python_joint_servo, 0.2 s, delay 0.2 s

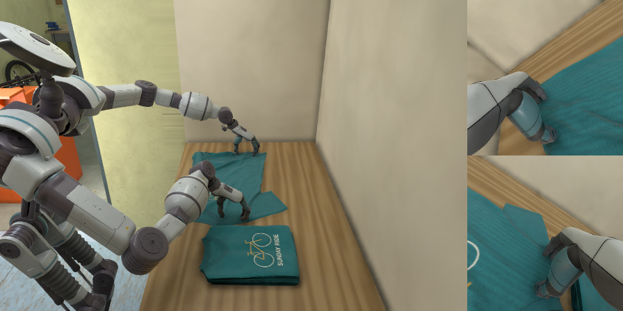R joints 72 16 -77 98 17 -89 81, 685 116 21, 1 0 -100, 99 -12 1, 69, tips 21 13 153, 30 101 155, 6 104 154. L joints 77 68 -75 65 93 -34 -11, 756 682 22, -1 0 -100, -100 5 1, 76, tips 21 -10 154, 30 -106 155, 6 -106 155. Torso joints 498. Base. Camera 709 -1120 994, -1 88 -48, 100 0 -1
right.servo_j([1.262, 0.283, -1.337, 1.703, 0.297, -1.558, 1.410])
right.gripper.move(0.069)
right.move_thumb(0.021, 0.013, 0.153)
right.move_index(0.030, 0.101, 0.155)
right.move_middle(0.006, 0.104, 0.154)
left.servo_j([1.341, 1.187, -1.305, 1.132, 1.619, -0.596, -0.198])
left.gripper.move(0.076)
left.move_thumb(0.021, -0.010, 0.154)
left.move_index(0.030, -0.106, 0.155)
left.move_middle(0.006, -0.106, 0.155)
torso.move(0.498)
base.move(0.000, 0.000, 0.000)

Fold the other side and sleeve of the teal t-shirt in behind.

right.servo_j([1.261, 0.284, -1.339, 1.702, 0.294, -1.556, 1.412])
right.gripper.move(0.068)
right.move_thumb(0.022, 0.013, 0.153)
right.move_index(0.030, 0.102, 0.155)
right.move_middle(0.006, 0.102, 0.154)
left.servo_j([1.339, 1.184, -1.302, 1.124, 1.628, -0.596, -0.209])
left.gripper.move(0.065)
left.move_thumb(0.022, -0.022, 0.153)
left.move_index(0.030, -0.098, 0.155)
left.move_middle(0.006, -0.102, 0.154)
